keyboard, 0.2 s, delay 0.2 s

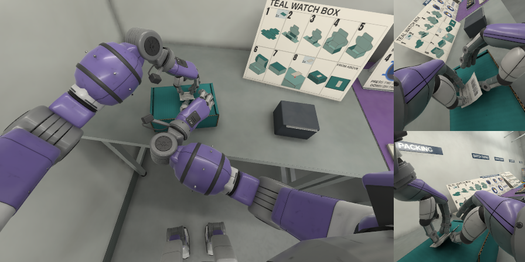R -8 422 372, -2 47 88, 86 -44 26, 39, tips 15 19 124, 21 73 125, 4 72 125, -12 73 121. L -37 437 418, -6 99 8, -94 -3 -33, 18, tips 15 -30 124, 23 -63 125, 6 -63 125, -10 -40 66. Base. Head -6 60. Camera 1388, 0 87 50, 100 0 0

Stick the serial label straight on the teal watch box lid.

R> x1 L> f2
